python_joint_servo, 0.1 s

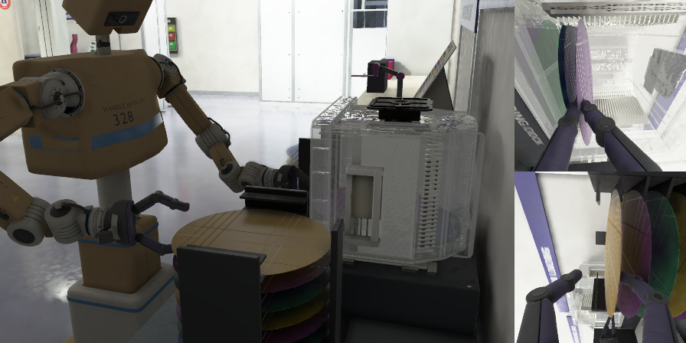R joints 1 83 -55 113 52 -2 -115, 453 -436 1078, 98 20 0, 0 0 -100, 53, tips 0 -36 146, 0 34 146. L joints 40 0 -70 56 40 -11 -142, 636 25 1024, 96 -26 5, -5 2 100, 0, tips 0 -23 143, 0 -33 158. Torso joints 571. Base. Camera 885 -1255 1455, -31 91 -29, 95 32 -2
right.servo_j([0.023, 1.457, -0.967, 1.969, 0.906, -0.042, -2.002])
right.gripper.move(0.053)
right.move_thumb(0.000, -0.036, 0.146)
right.move_index(0.000, 0.034, 0.146)
left.servo_j([0.707, 0.003, -1.215, 0.983, 0.701, -0.198, -2.470])
left.gripper.move(0.000)
left.move_thumb(0.000, -0.023, 0.143)
left.move_index(0.000, -0.033, 0.158)
torso.move(0.571)
base.move(0.000, 0.000, 0.000)

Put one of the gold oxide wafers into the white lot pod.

right.servo_j([0.023, 1.456, -0.967, 1.968, 0.908, -0.040, -2.003])
right.gripper.move(0.055)
right.move_index(0.000, 0.036, 0.146)
left.servo_j([0.717, -0.005, -1.209, 0.959, 0.690, -0.190, -2.460])
left.move_thumb(0.000, -0.061, 0.102)
left.move_index(0.000, 0.031, 0.135)
